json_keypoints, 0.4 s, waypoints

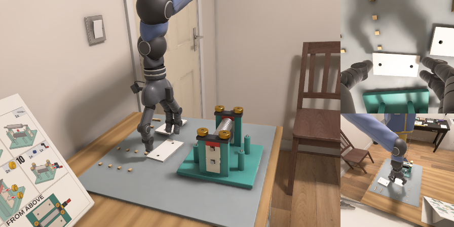R 861 -118 56, 0 0 -100, -51 -86 -1, 98, tips 0 -61 176, 15 59 178, -15 59 178. Camera 778 612 429, 7 -92 -38, -100 -4 -8
{"arm": {"points": [861.1, -118.7, 175.7, 891.7, -67.5, 56.0, 831.1, -168.8, 55.3], "thumb": [0.0, -61.2, 176.1], "index": [15.2, 59.4, 178.2], "middle": [-15.2, 59.2, 177.8]}}

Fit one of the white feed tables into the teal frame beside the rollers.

{"arm": {"points": [861.8, -118.7, 152.0, 892.1, -67.2, 32.2, 831.4, -169.2, 31.8], "thumb": [0.0, -61.5, 176.1], "index": [15.2, 59.5, 178.2], "middle": [-15.2, 59.6, 177.8]}}
